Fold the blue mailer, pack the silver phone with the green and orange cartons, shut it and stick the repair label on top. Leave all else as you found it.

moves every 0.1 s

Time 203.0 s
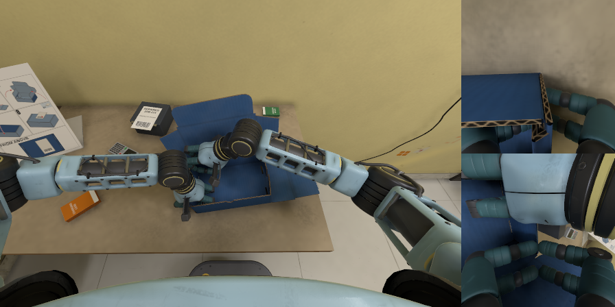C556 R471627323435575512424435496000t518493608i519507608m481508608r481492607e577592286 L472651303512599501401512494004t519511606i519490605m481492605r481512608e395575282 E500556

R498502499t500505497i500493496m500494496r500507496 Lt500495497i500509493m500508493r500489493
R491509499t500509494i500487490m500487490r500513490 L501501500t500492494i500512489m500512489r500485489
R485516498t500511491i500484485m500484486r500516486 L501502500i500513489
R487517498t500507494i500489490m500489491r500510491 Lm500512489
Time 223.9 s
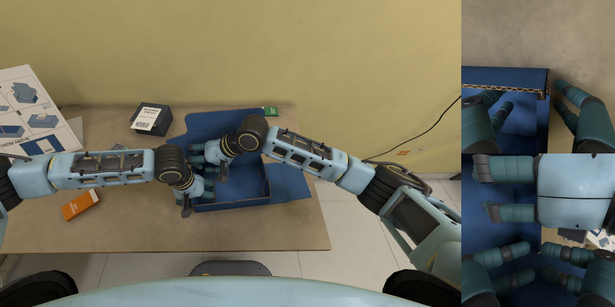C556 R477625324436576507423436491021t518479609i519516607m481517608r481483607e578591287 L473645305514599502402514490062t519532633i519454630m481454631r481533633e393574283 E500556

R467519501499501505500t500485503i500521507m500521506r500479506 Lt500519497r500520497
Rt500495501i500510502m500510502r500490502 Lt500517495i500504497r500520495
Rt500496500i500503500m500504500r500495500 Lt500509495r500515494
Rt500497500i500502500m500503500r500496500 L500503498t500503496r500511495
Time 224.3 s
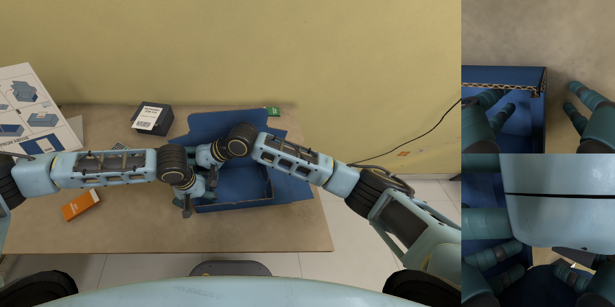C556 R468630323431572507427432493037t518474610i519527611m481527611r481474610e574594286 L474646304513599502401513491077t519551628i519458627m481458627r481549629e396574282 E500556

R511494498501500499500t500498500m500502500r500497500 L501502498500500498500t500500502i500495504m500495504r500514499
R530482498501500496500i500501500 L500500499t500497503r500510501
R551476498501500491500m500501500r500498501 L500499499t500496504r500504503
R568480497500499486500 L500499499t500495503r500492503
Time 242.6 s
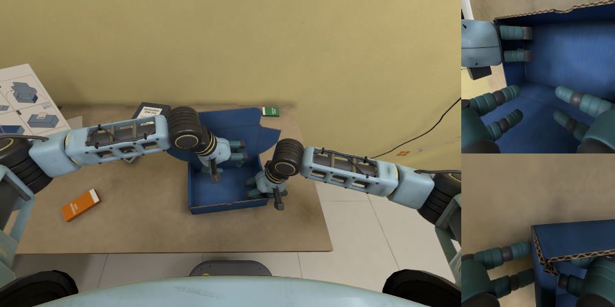C556 R524649309485599499402485490011t519485606i519512604m481512604r481490602e600583278 L500624324544588516412546490040t518528612i519472613m481473612r481528613e403573290 E500556

L539502509504499483500t500497497i500503497m500503497r500497497
L539502508504499484500t500497498i500503498m500503498r500497498e515514503
L539503508504499484500t500497498i500503498m500504499r500497498
L537503507504499485500t500496499i500503498m500504499r500497498
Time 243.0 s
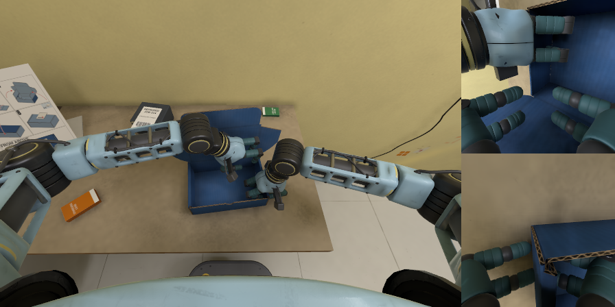C556 R524649309485599499402485490011t519485606i519512604m481512604r481490602e600583278 L513624327558579520421561492033t518524609i519475610m481476610r481525610e408577291 E500556

L533505506503499487500t500496500i500503499m500504500r500497499
L528506505503499489500t500495500i500504500m500505500r500496500
L523507503t500495500i500505500m500505500r500495500
L518507502t500495500i500505500m500505500r500495500
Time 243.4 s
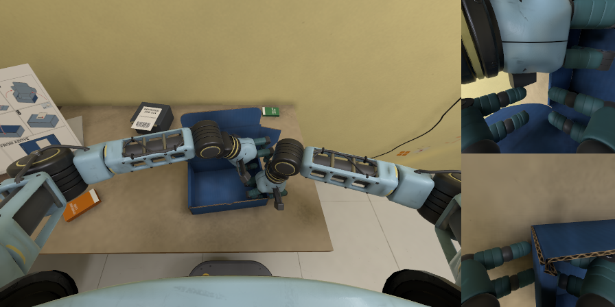C556 R524649309485599499402485490011t519485606i519512604m481512604r481490602e600583278 L523626329566571522428569493022t518518609i519479609m481481609r481521609e413582291 E500556

L513506501501500498500t500495500i500505500m500505500r500495500
L510505501500500498500t500495500i500505500m500505500r500495500
L506504500t500495500i500505500m500505500r500495500
L503502499500500499500t500495500i500505500m500505500r500495500
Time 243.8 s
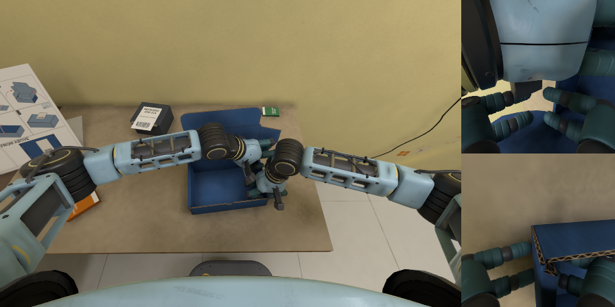C556 R524649309485599499402485490011t519485606i519512604m481512604r481490602e600583278 L526627329568570522429571493011t518512609i519485609m481487609r481515609e417584291 E500556

Lt500495500i500505500m500505500r500495500
Lt500495500i500505500m500505500r500495500
Lt500495500i500505500m500505500r500495500
Lt500496500i500505500m500505500r500495500
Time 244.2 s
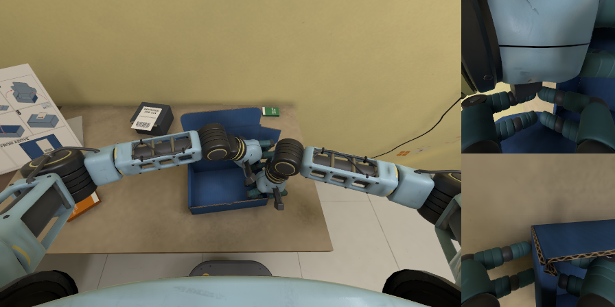C556 R524649309485599499402485490011t519485606i519512604m481512604r481490602e600583278 L526628329568570523430571493000t518506609i519491609m481493609r481509609e417584291 E500556

Li500505500m500504500r500495500
Lt500499499i500501499m500501499r500499499
L499501499t500497498i500503498m500503498r500497498
hold
Li500503498
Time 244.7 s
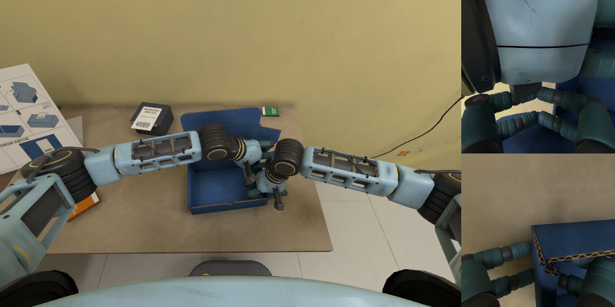C556 R524649309485599499402485490011t519485606i519512604m481512604r481490602e600583278 L526628329568570523430571493000t518504609i519492609m481494609r481507609e417584291 E500556

hold
hold
hold
hold
Lt500499499
Li500502498r500498498
hold
Lm500502498
Lt500499499
hold
hold
hold
Lr500499499
hold
hold
Lm500501499
Lt500500499
Li500501499
hold
Lm500502499
hold
Lr500498499
Lt500499500i500502499
hold
hold
hold
hold
hold
hold
hold
Lt500498499
hold
hold
hold
hold
hold
hold
Lt500499500
hold
Lt500499499
hold
hold
hold
hold
Li500501499
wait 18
Lm500501499
hold
hold
hold
hold
hold
hold
hold
hold
hold
Lm500502499
hold
Li500502499
hold
hold
hold
Rt500500499i500500501m500500501r500500502
Rt500499501i500504503m500503503r500496505
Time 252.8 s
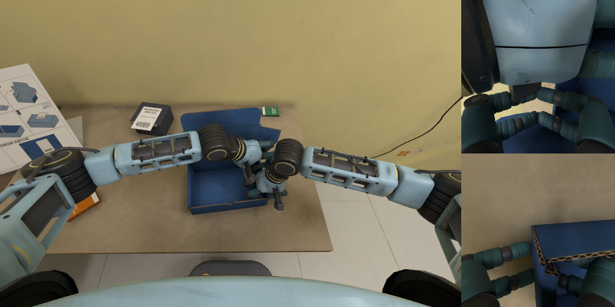C556 R524649309485599499402485490012t519484607i519512604m481512605r481490602e600583278 L526628329568570523430571493000t519505609i519492609m481494609r481507609e417584291 E500556

R499503499t500497502i500507504m500506504r500492506
R499504499i500507505m500506504r500492506
R500504499i500505503m500505503r500492504
R501504499t500499501m500504502r500496502
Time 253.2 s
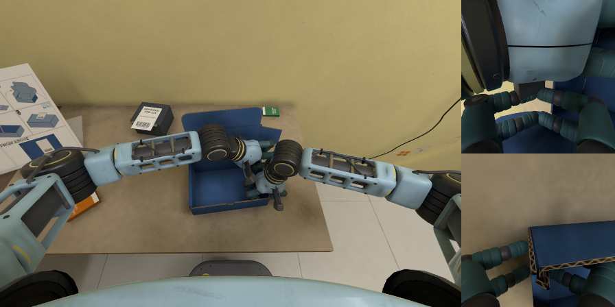C556 R523650309486599499402485489021t519482608i519519609m481519609r481481609e600584278 L526628329568570523430571493000t519505609i519492609m481494609r481507609e417584291 E500556

hold
Rr500501500
Rr500501500
Rt500505500m500495500r500505500
Rr500505500
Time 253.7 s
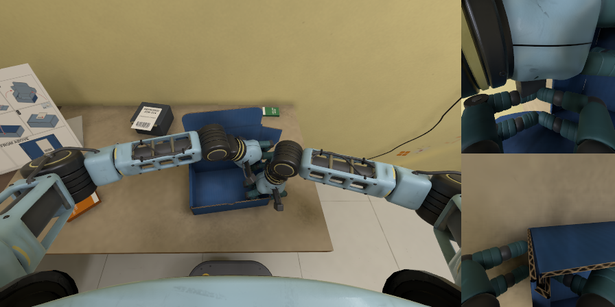C556 R524651309486599499402485489022t519482609i519520609m481520610r481482609e600584278 L526628329568570523430571493000t519505609i519492609m481494609r481507609e417584291 E500556

Rt500500499m500499499r500505500
Rt500498500r500505500
Rt500501499i500499499m500498498r500501499
Rt500506498i500494497m500491496r500505496
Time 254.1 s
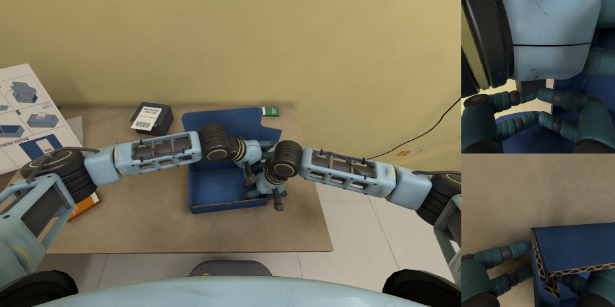C556 R524651309486599499402485490021t519483609i519520609m481520610r481486610e600584278 L526628329568570523430571493000t519505609i519492609m481494609r481507609e417584291 E500556

Rt500509495i500489493m500486492r500510492
Rt500508495i500487492m500486491r500512491
Ri500491495m500490493r500509494
Rt500504499m500491495r500508496
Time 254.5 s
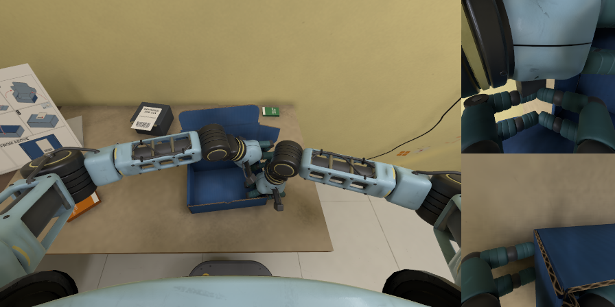C556 R524651309486599499402486490005t519490605i519512605m481512606r481491605e600584278 L526628329568570523430571493000t519505609i519492609m481494609r481507609e417584291 E500556

Ri500495498r500507497
Ri500494497
hold
Rr500507495
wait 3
Rm500491493
R499499498
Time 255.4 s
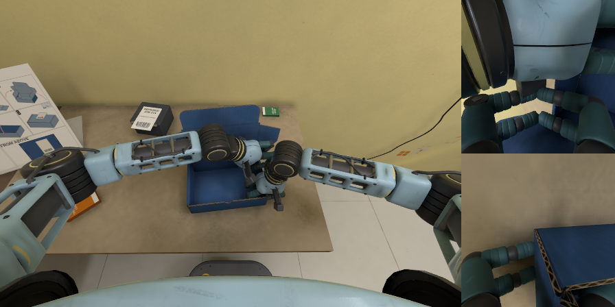C556 R524651309486599499402486489005t519491606i519512606m481511607r481491606e600584278 L526628329568570523430571493000t519505609i519492609m481494609r481507609e417584291 E500556

hold
hold
hold
R500500499i500494495 L499502501
L498504502
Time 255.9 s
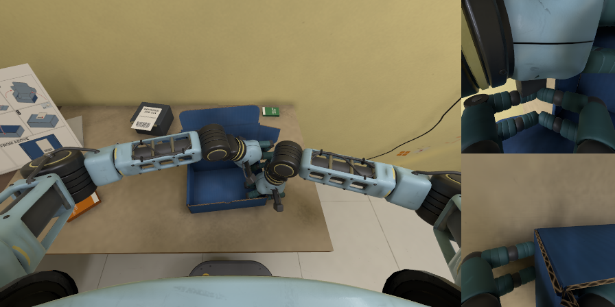C556 R523651309486599499402486490005t519491606i519512606m481511607r481491606e600584278 L526628329568570523430571493000t519505609i519492609m481494609r481507609e417584291 E500556

L498504502
hold
hold
hold
R500500499
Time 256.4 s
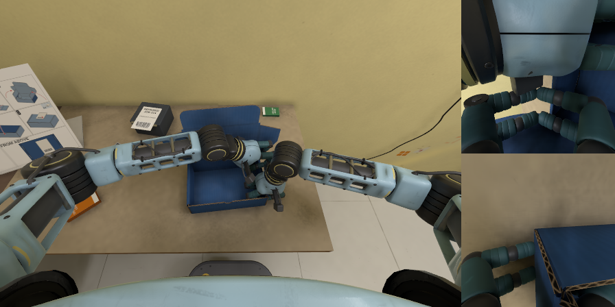C556 R524651309486599499402486490005t519491606i519512606m481511607r481491606e600584278 L526629330568570523430571493000t519505609i519492609m481494609r481507609e417584291 E500556

R500502499
R500503499 L499503499
R499503499 L499506499
R499502499 L499509499
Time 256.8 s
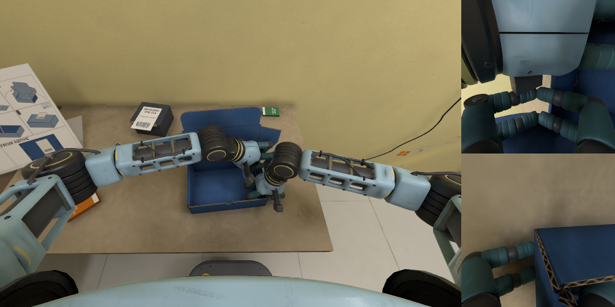C556 R524652309486599499402486490005t519491606i519512606m481511607r481491606e600584277 L526630330568570523430571493000t519505609i519492609m481494609r481507609e417585291 E500556

L499509499
Rr500507496 L499508499r500499499
L499509499t500497497i500508493m500508493r500492493
L499510499t500494495i500514487m500514487r500486488
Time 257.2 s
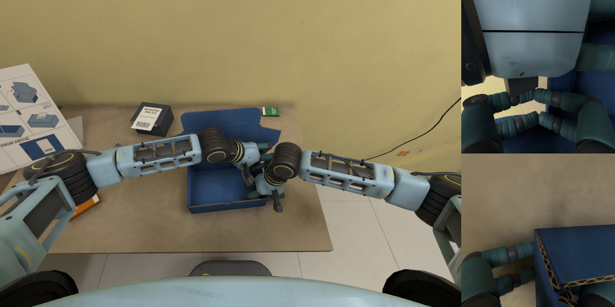C556 R524652309486599499402486490005t519491606i519512606m481511607r481491606e600584278 L525632330568570522430571493000t519501605i519491608m481495608r481507608e417585290 E500556

L498511499t500494494i500517483m500516484r500484484
L498511499t500495496i500516485m500514485
R500501499 L498512499m500515485r500486486
R500502499 L498512499t500495497i500516486r500486487
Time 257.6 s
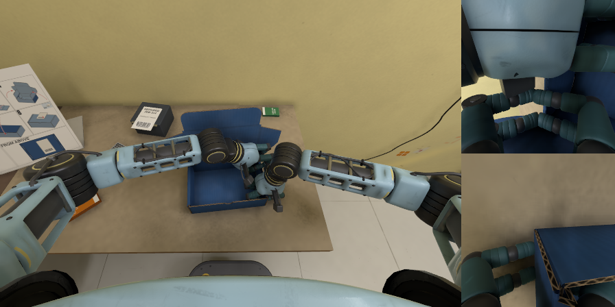C556 R524652309486599499402485489005t519491606i519512606m481511607r481491606e600585278 L525633330568570522430571493000t518501602i519492606m481496607r481505606e417586291 E500556

L498513499t500494498m500515486
R500502499 Li500517487
Rt500503499i500493495r500506498 Lr500485488
hold
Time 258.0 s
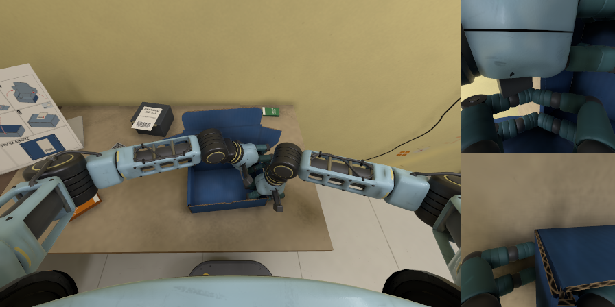C556 R524653309486599499402486489005t519491605i519512606m481511607r481492605e600585278 L525634330568570522430571493000t518500603i519491607m481496607r481505606e417586291 E500556

Li500518486
Lt500494497r500485487
Lt500493497i500519486m500516485
hold
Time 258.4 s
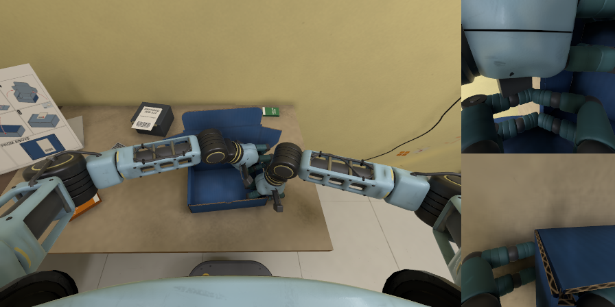C556 R524653309486599499402485489005t519491606i519512606m481511607r481492606e600585278 L525634330568570522430571492000t518500603i519491607m481496607r481505606e417586291 E500556

hold
R499503500
R499504500i500493493m500491492r500505499e499499503
L501511499
Rt500502500i500494495m500493494r500504499
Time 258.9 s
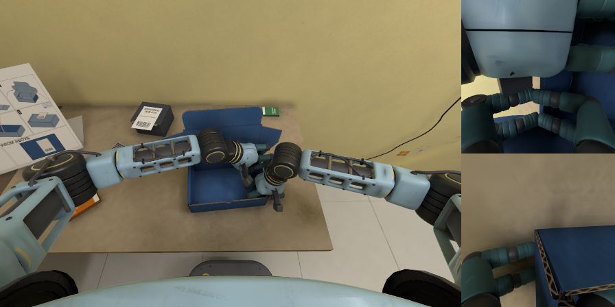C556 R524653310485599499402485489004t519491605i519512606m481511607r481492605e600584279 L525633331568570522430571492000t518500603i519491607m481496607r481505607e417586291 E500556

Rt500501500i500498499m500498499r500501500
Rt500499500i500501500m500501500r500499500
Rt500497500i500503500m500503500r500497500
Rt500495500i500505500m500505500r500495500
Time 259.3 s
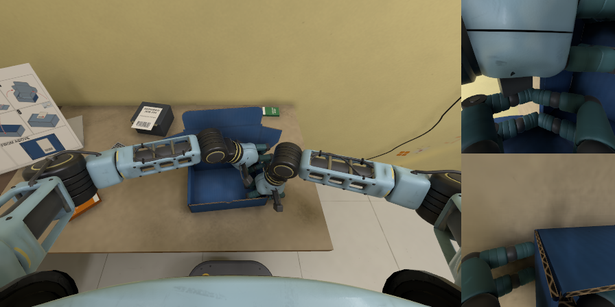C556 R524653310485599499402485489008t519489605i519514606m481513607r481489605e600584279 L525633330568570522430571492000t518500603i519491607m481496607r481505607e417586291 E500556

Rt500487503i500512502m500512502r500487503
R500503499t500487503i500513503m500514503r500485504 L501511500
Ri500509502m500510502r500491503
Rt500491502i500502501m500503501r500494502
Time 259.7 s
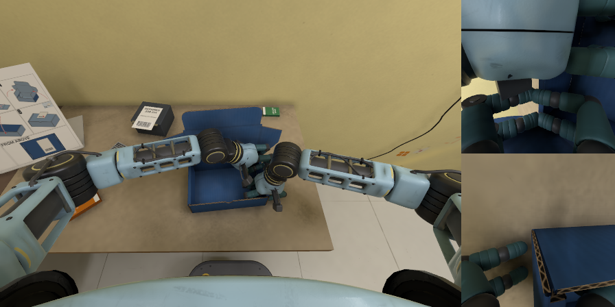C556 R524652310485599499402485489028t519480607i519524609m481525609r481479607e600584279 L525634331568570522430571492000t518500604i519491607m481496607r481505607e417586291 E500556

Rt500492502m500499500r500496502
Rt500492503r500496503
R503504500i500499500r500496503
R503503500t500493503m500499500r500496503
R503502500
R503500500t500491504i500502501m500502501r500493504 L502508500
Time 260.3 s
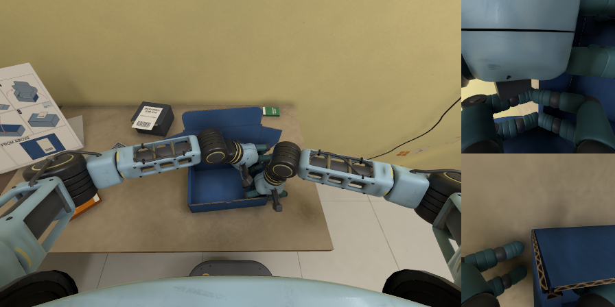C556 R524652309486599499402486490031t519476608i519523609m481523609r481478608e600584279 L525634330568570522430571492000t518500604i519491607m481496607r481505607e417586291 E500556

R502498501500500501500t500491504r500492504 L500497499
R502497501t500491504 L496484498501499501500
R502496501500500502500 L480473495500500505500i500520484e482482502
R501495500500500502500 L462466490499501510500i500519484m500516486r500485487e471472501
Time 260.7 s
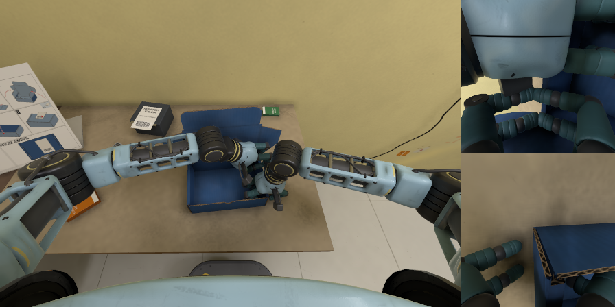C556 R523650309485599498402485490036t519473611i519525610m481525610r481473611e600583278 L523630329567571522429569492000t519501606i519492609m481496607r481505607e415584290 E500556

R500494500500500502500t500497501i500499500m500499500r500498501 L444473484497502517500t500500506i500511498m500508501r500492501e465467499
R499490500500500502500t500500499i500497499m500497499r500502500 L435484480495502522500t500524521i500486517m500483519r500517519e467468496
R499475500t500500499i500499500m500499500r500501499 L431493479493502526500t500541523i500466520m500462522r500536522
R500458501500500500500t500497503i500505505m500505505r500497503 L431497478492503527500t500538516i500466515m500463516r500535517
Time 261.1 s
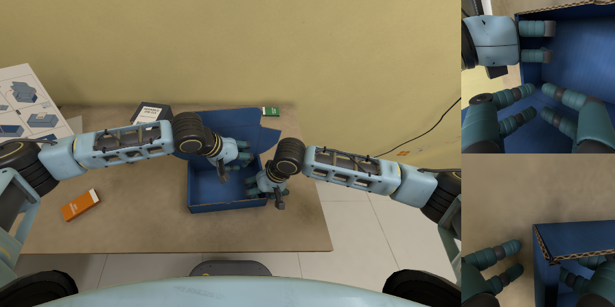C556 R523647309483599498402483490035t519473612i519524609m481524609r481473612e601582278 L503624324550585518415552491022t519521626i519483623m481484623r481517623e403574289 E500556

R500446505500500497500t500490508i500514511m500514511r500489508 L431498476491503529500t500524505i500471508m500470508r500528508
R500442510501500494500t500490508 L432498475490502530500t500511501i500484502m500484502r500516502
R500442516501500490500 L432498474489502531500
R500446519501500488500 L435498475489502530500
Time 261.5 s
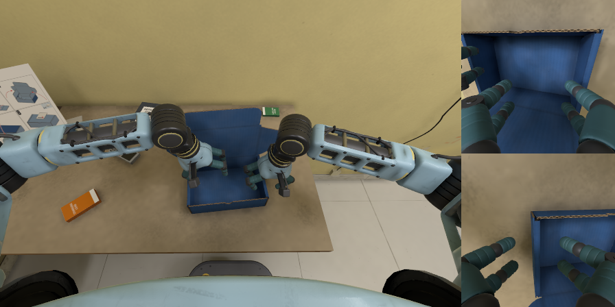C556 R524629312488599499401488490058t519463620i519536619m481536620r481463619e601576282 L480623316521597508403522489075t519546631i519454631m481455631r481545631e396567286 E500556

R500461515500500490500 L453498482491501522500
R499478508i500501500m500501500
L491499496497500506500
hold
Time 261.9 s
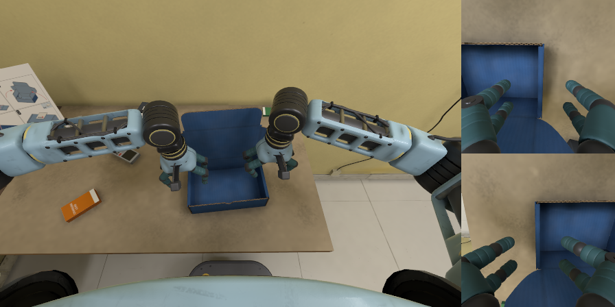C556 R524619316497600499401496490060t519462620i519538620m481538620r481462620e596572288 L468623312503600501401503489077t519547631i519453631m481454631r481547631e394564285 E500556

hold
hold
hold
hold
Rt500496504i500504504m500504504r500496504
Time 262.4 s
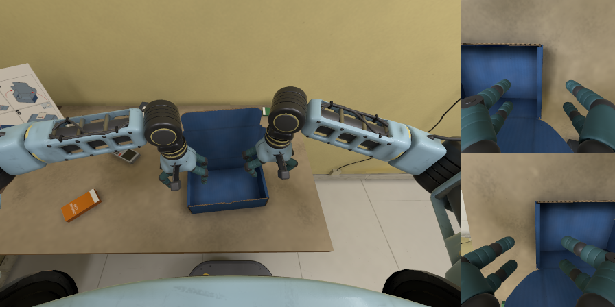C556 R524619316497600499401497490060t519462620i519538620m481538620r481462620e596572288 L467623311502600500401502489077t519547631i519453631m481454631r481547631e395564286 E500556

Rt500487509i500513509m500513509r500487509
Rt500480511i500520511m500520511r500480511
Rt500480507i500523508m500522508r500477508
Rt500488503i500514504m500514504r500486504
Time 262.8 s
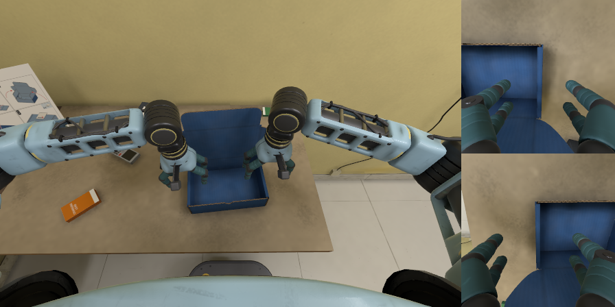C556 R524619316497600499401497490104t519440631i519560631m481560631r481440631e596572288 L467623311502600500401502489077t519547631i519453631m481454631r481547631e395564286 E500556

Rt500492500i500509501m500509501r500491501
Ri500504500m500504500r500496500
Rm500503499
Lm500499500
Lt500503501i500497501m500496501r500503501
Lt500509501i500491501m500490501r500509501
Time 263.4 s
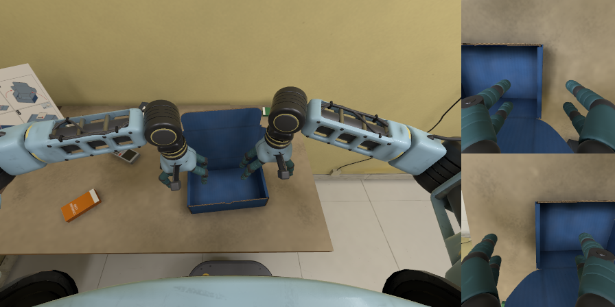C556 R524619316497600499401497490112t519434631i519566631m481566631r481434631e596572288 L467623311502600500401502489079t519547631i519453631m481453631r481548631e395564286 E500556

Lt500514501i500485501m500485501r500515501
Lt500514500i500484500m500485500r500516500
Lt500511499m500489499
Li500494499
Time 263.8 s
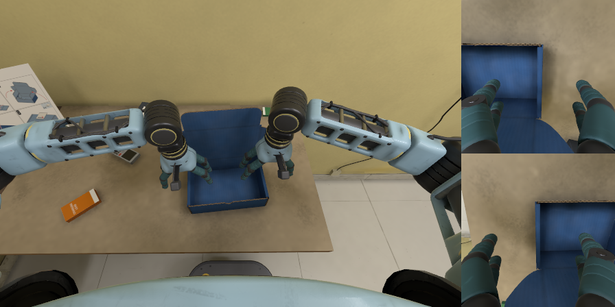C556 R524619316497600499401497490112t519434631i519566631m481566631r481434631e596572288 L467623311502600500401502489111t519564632i519436632m481436632r481564632e395564286 E500556

hold
hold
R525500501501500500500t500506500i500494500m500494500r500506500 L475502496500502500500t500494500i500506500m500506500r500494500
R551500503502502500500t500508501i500494501m500494501r500506501 L450504493500505500500t500488500i500512500m500512500r500488500
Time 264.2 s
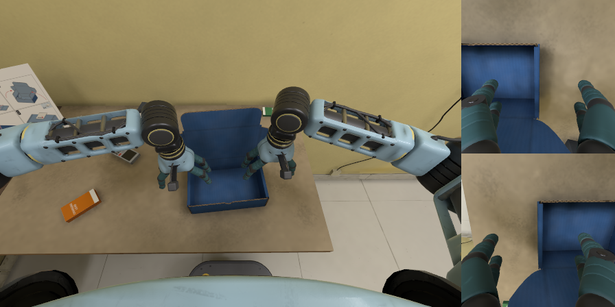C556 R527620316497600500401497490110t519437632i519563632m481564631r481437632e597572287 L464623311502600500400502491110t519563632i519437632m481437631r481563632e394564284 E500556

R571500506504505499500t500507502i500488503m500488503r500512503 L429505489500513500500
R576500509507508498500t500504499i500493499m500496499r500504499 L423505488501522500500t500490499i500511499m500511499r500490499
R573501520508510498500t500502499i500499499m500497499r500502499 L421505488500528501500t500489500i500511500m500511500r500490500
R568503532509511498500i500501498m500499499r500500498 L421506489500531501500t500495500i500502500m500502500r500497500
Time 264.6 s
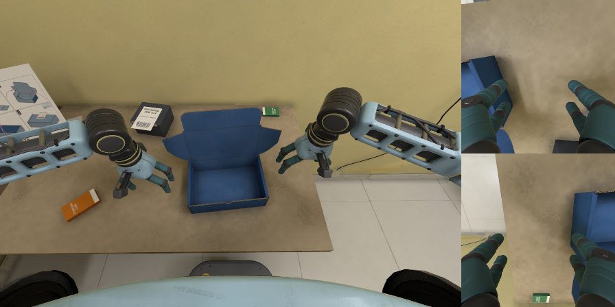C556 R551620321498600507400498498097t519443631i519556632m481557631r481443632e613567273 L439625308503600500401503515082t519548631i519451631m481451631r481550631e378560266 E500556

R561505545509512498500t500503500i500498499m500497500r500502499 L421506490500532501500t500492501i500513501m500513501r500487501
R556506552509512497500t500504501i500495501m500494501r500505501 L421506490500532501500t500496500i500504500m500504500r500496500
R552507556510512497500t500512501i500483502m500482502r500517502e500497502 L421505490500532501500
R551507557510512497500t500502500i500496501m500496501r500505501e497497507 L421505489500532501500t500495499i500507499m500507499r500492499
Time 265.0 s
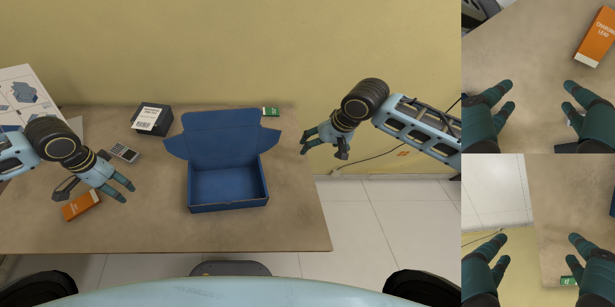C556 R570622338501599517401500511082t519451632i519548633m481547633r481452633e616565268 L413627305503600499413503549071t519544631i519456632m481456632r481545632e371553245 E500556

R551507558510512497500t500508500i500487500m500488500r500514500e494501510 L421505489500532501500t500484498i500523497m500523497r500476497
R551506558510512498500t500494499i500507498m500508498r500493498e491504513 L423507489501531501500t500501500i500499500m500499500r500500499
R551507559508509498500t500495499e486506519 L429517490501523502500m500493500r500507500
R548507555506506498500 L439526491501515502500
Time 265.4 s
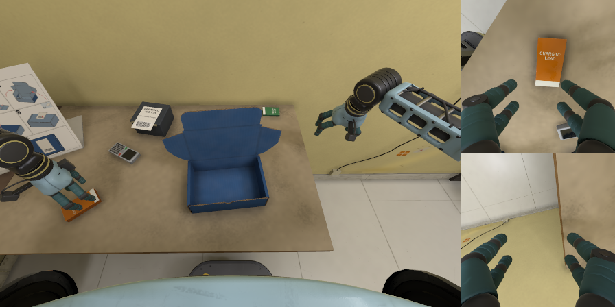C556 R587624358505597525403500523088t519447631i519551632m481551632r481449631e614565273 L388631302502600499433502574066t519542631i519460632m481460631r481540631e371549233 E500556

R534504540i500505499 L459523494
R518502521 L479514496500503501500
hold
hold
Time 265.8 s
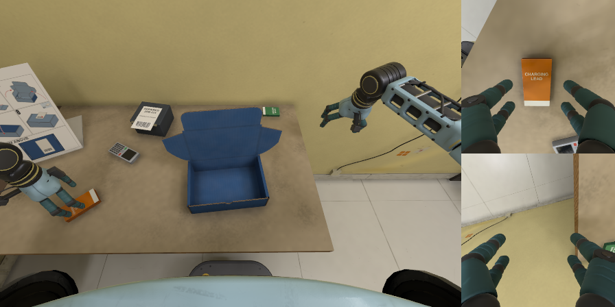C556 R594625366507596527403500525092t519446631i519554631m481554631r481447631e610566277 L380635300501600499436502577071t519544631i519456632m481456631r481544631e371548232 E500556

hold
R499500500 L501500500
L502505500t500498500i500503500m500504500r500497500
L503513499501500501500t500492500i500511500m500512500r500488500
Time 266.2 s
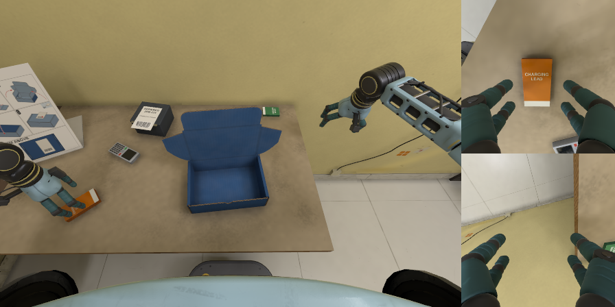C556 R594625366507596527403500525092t519446631i519554631m481554631r481447631e610566277 L380636301501600499436501577069t519543631i519457632m481458631r481543631e371548232 E500556

L503519497t500498500i500503500m500504500r500496500
L503520497t500491499i500513499m500513499r500486499
L502518498t500503500i500497500m500496500r500504500
L502516499501500500500t500503500m500495500
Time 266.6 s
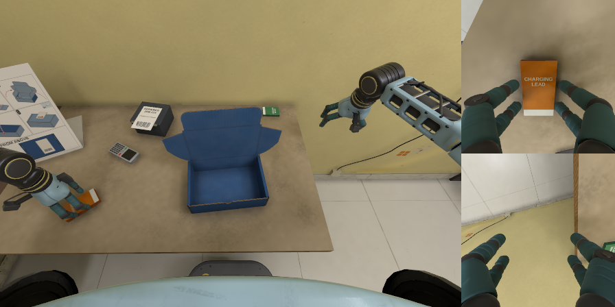C556 R594625366507596527403500525092t519446631i519554631m481554631r481447631e610566277 L381643300500600500436501577057t519538631i519464631m481465631r481535631e371550234 E500556

L501513499i500493500
L500511499
L500508499
L500505499
